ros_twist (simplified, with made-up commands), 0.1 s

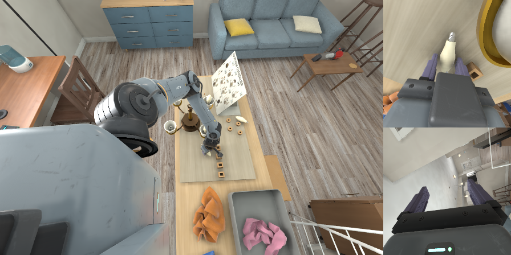R 579 -395 1560, 98 -5 18, 18 24 -95, 94. L 301 350 837, 0 1 -100, 88 48 0, 46. Base. Head 85 63. Camera 165 62 1802, 4 44 -89, 100 -9 0

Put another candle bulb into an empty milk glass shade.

right_twist: {linear: {x: 0.000, y: 0.000, z: 0.000}, angular: {x: 0.00, y: 0.00, z: 0.00}}
right_gripper: {position: 0.094}
left_twist: {linear: {x: 0.000, y: 0.000, z: 0.000}, angular: {x: 0.00, y: 0.00, z: 0.00}}
left_gripper: {position: 0.042}
cmd_vel: {linear: {x: 0.000, y: 0.000}, angular: {z: 0.00}}
head: {pan: 0.00, tilt: 0.00}
